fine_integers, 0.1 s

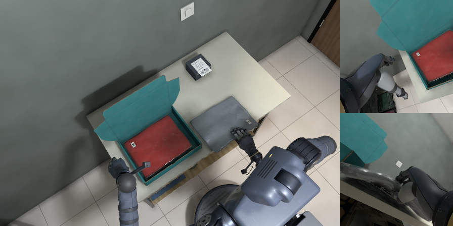R 364 -221 873, 90 -5 -44, 44 -2 90, 21, tips 17 31 123, 20 67 125, 4 66 125, -13 64 121, -27 66 109. L 499 351 1093, 0 0 -100, -100 0 0, 96, tips 15 12 123, 21 -106 124, 4 -106 125, -13 -107 122, -28 -104 102. Base. Camera 102 300 2336, 36 -20 -91, -61 -79 -6
36359,-22115,87347,15668,14884,9194,2125,1674,3055,12308,2002,6728,12462,423,6630,12470,-1287,6416,12068,-2745,6636,10940,49862,35090,109259,22215,-22210,2,9600,1511,1203,12308,2107,-10567,12423,401,-10620,12530,-1251,-10690,12154,-2811,-10440,10220,0,0,0

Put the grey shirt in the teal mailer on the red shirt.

38565,-22222,91352,16082,15238,8894,636,1866,6333,10863,1997,4903,11862,495,5363,11945,-1229,5853,11876,-2751,6620,10938,49857,35113,109254,22216,-22211,5,9600,1511,1202,12308,2107,-10567,12423,401,-10620,12530,-1250,-10690,12154,-2811,-10440,10220,-6,-1,-4
